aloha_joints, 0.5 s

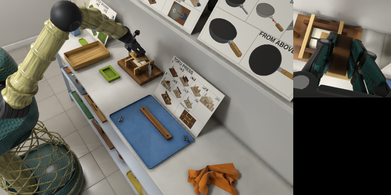R joints 145 16 16 104 -65 -19 -117, 867 -191 239, 56 6 -83, -8 -99 -13, 29. Torso joints 605. Base. Camera 69 -1203 1187, 44 52 -73, 76 -65 -1
[2.530, 0.277, 0.285, 1.810, -1.132, -0.339, -2.046, 0.26, 0.605, 0.000, 0.000, 0.000]

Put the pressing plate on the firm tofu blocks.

[2.432, -0.012, 0.219, 1.708, -1.425, -0.270, -1.628, 0.00, 0.604, 0.000, 0.000, 0.000]
